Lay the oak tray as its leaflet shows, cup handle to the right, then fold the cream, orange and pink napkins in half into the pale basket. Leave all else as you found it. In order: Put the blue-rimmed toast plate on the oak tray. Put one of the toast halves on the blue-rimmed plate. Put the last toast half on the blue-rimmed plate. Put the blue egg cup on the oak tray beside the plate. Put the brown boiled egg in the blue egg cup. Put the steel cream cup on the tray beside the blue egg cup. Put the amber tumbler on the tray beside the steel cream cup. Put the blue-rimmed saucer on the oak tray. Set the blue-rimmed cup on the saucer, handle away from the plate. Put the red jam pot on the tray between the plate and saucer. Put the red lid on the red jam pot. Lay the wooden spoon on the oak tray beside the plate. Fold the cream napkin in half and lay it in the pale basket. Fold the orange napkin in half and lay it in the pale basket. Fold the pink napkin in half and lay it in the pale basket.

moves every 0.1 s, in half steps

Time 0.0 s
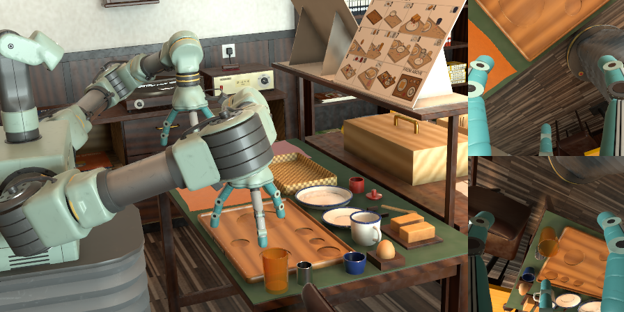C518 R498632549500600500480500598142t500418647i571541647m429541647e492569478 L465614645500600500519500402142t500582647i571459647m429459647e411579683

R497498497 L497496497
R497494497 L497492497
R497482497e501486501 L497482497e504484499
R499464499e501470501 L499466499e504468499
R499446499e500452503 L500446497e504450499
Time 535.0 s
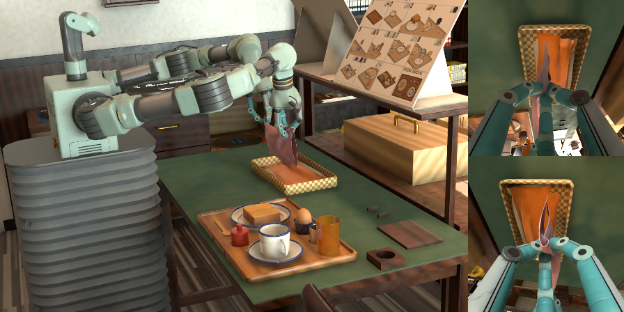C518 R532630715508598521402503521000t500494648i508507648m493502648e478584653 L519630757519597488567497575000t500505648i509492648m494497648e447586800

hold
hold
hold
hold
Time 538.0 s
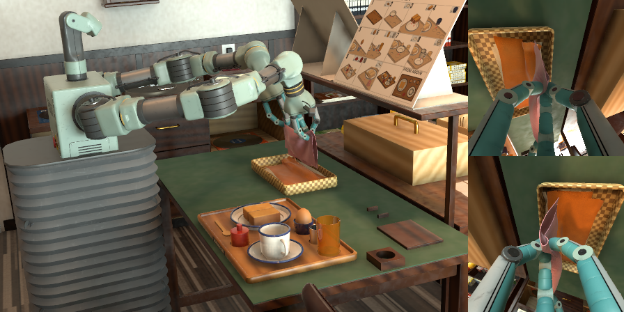C518 R549635720528593525405522523000t500494648i508507648m493502648e481589658 L535634762537593497563478575000t500505648i509492648m494497648e449590792

R516528507 L513528507
R509530506500502494500 L506530506
R497530503499500499500 L494532503
R489530500499500501500 L486532500500500500500
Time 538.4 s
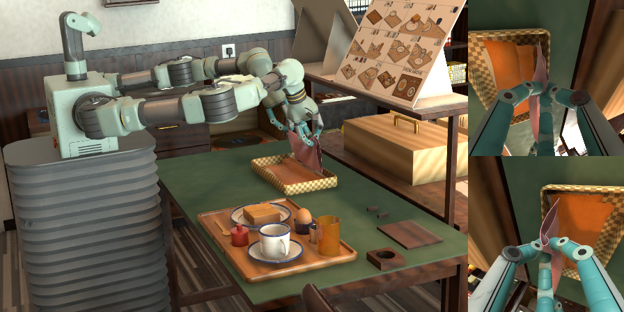C518 R551640721531592525406525524000t500495648i508507648m493502648e482592658 L538640763539592499562475574000t500505648i509492648m494497648e449593790

R482526496 L479526499499500501500
R477522494499500504500 L476522496497500503500
R476518493499500504500 L475518497497500506500e501522510
R477514494500500506500 L475516495497500506500
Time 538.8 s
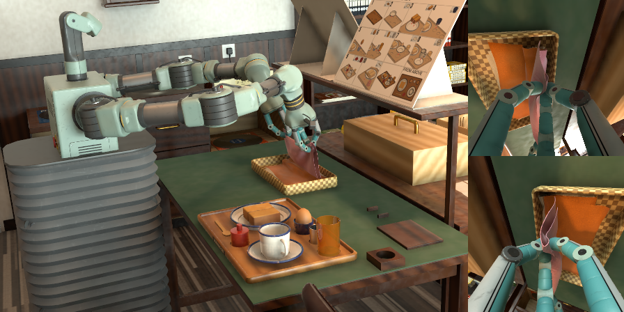C518 R549644720529593524406523523000t500495648i508507648m493502648e481594656 L535644762538593498562476575000t500505648i509492648m494497648e449596795

R479514496500500506500 L476514496497500506500
R482512496 L479512496
R482510496499498504500 L480510497497500503500
R484508496 L483508497497500503500
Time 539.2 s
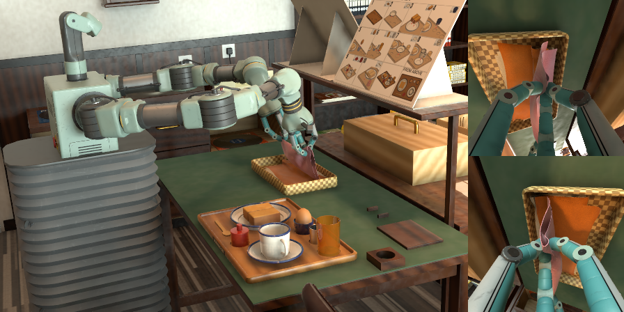C518 R546647719526593524405521523000t500494648i508507648m493502648e480595654 L532647761535593497563479575000t500505648i509492648m494497648e449598798

R484506496500498503500 L484506499
R489504497500500503500 L487506499
R490502499 L489504500499500501500
hold
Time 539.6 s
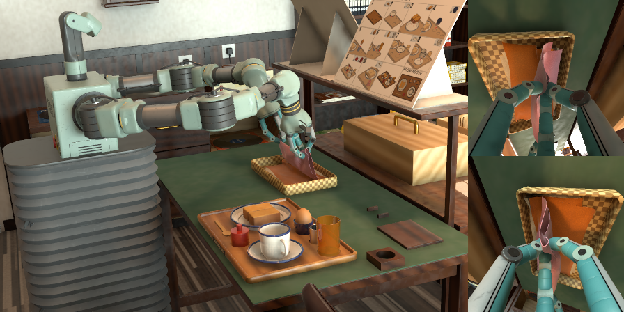C518 R544648718525594524405519523000t500494648i508507648m493502648e480596653 L531648761534594496563480575000t500505648i509492648m494497648e449599799

hold
hold
L496496501
hold
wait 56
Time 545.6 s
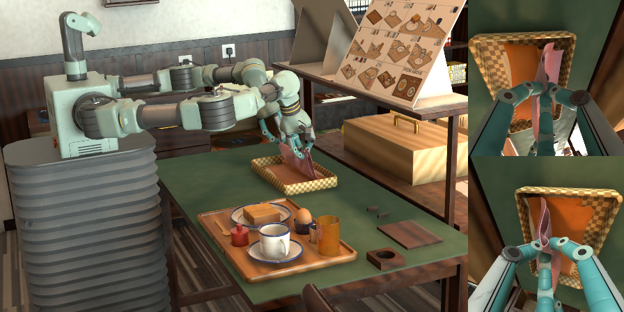C518 R544648718524594524405519523000t500494648i508507648m493502648e480596653 L530648761534594495563481575000t500505648i509492648m494497648e449599799

hold
hold
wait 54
R494502500 L492502500
R490506499 L490508499499500501500
